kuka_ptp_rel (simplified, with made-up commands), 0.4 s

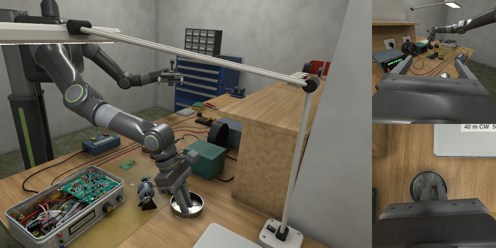R joints 38 52 29 -139 56 1, 585 -726 21, 37 -27 -89, -59 -81 0, 16. L joints 43 7 64 95 -91 104, 604 4 208, -13 -99 -7, -99 13 -4, 110. Torso joints 681. Camera 477 -1227 478, 17 91 -38, 99 -16 6

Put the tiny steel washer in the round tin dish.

R: PTP_REL {A1 -10.93, A2 5.58, A3 22.43, A4 5.60, A5 11.87, A6 4.28}
